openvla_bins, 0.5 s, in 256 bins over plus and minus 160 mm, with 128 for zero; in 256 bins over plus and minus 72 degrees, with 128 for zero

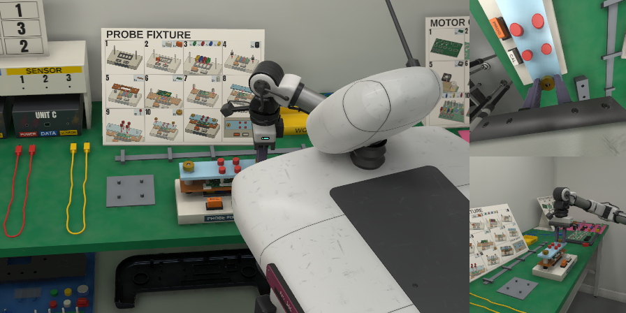R 62 11 1830, -3 80 60, -4 -60 80, 26. Camera 1205, 3 -80 -60

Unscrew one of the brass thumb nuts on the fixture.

128 128 128 128 124 125 54
